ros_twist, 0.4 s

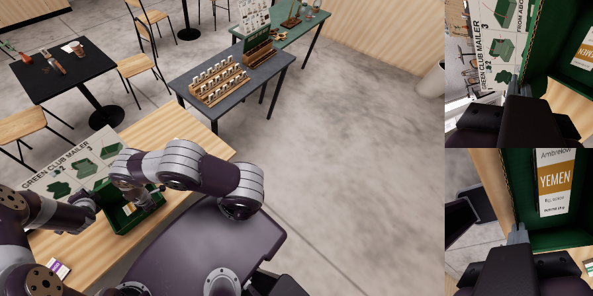R 378 41 847, 0 0 -100, 100 -6 0, 3. L 516 182 1036, 74 -1 -67, -67 4 -74, 7. Base. Camera -12 -47 1751, 36 -37 -86, -71 -71 0

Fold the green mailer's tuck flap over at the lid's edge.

right_twist: {linear: {x: 0.001, y: 0.000, z: 0.000}, angular: {x: 0.00, y: 0.00, z: 0.00}}
right_gripper: {position: 0.000}
left_twist: {linear: {x: -0.020, y: 0.003, z: -0.048}, angular: {x: -0.07, y: -1.46, z: 0.04}}
left_gripper: {position: 0.006}
cmd_vel: {linear: {x: 0.000, y: 0.000}, angular: {z: 0.000}}
